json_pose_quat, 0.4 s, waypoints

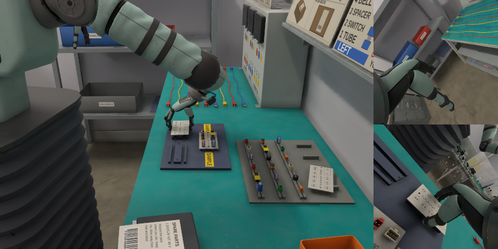R 351 -365 30, 3 4 -100, -22 98 3, 54, tips 13 6 105, 18 73 106, 3 73 105. L 554 82 255, 0 0 -100, -100 0 0, 81, tips 13 10 103, 18 -89 104, 3 -89 105. Base. Camera -636 -629 511, 88 22 -42, 23 -97 -2
{"right": {"position": [0.351, -0.365, 0.030], "rotation": [0.016, -0.110, 0.994, 0.016], "gripper": 0.054, "thumb": [0.013, 0.006, 0.105], "index": [0.018, 0.073, 0.106], "middle": [0.003, 0.073, 0.105]}, "left": {"position": [0.554, 0.082, 0.255], "rotation": [0.000, 0.707, -0.707, -0.002], "gripper": 0.081, "thumb": [0.013, 0.010, 0.103], "index": [0.018, -0.089, 0.104], "middle": [0.003, -0.089, 0.105]}, "base": [0.000, 0.000, 0.000]}

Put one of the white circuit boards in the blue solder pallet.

{"right": {"position": [0.351, -0.365, 0.026], "rotation": [0.016, -0.103, 0.994, 0.015], "gripper": 0.040, "thumb": [0.013, 0.009, 0.105], "index": [0.018, 0.071, 0.106], "middle": [0.003, 0.071, 0.105]}, "left": {"position": [0.554, 0.083, 0.256], "rotation": [0.000, 0.707, -0.707, -0.001]}, "base": [0.000, 0.000, 0.001]}
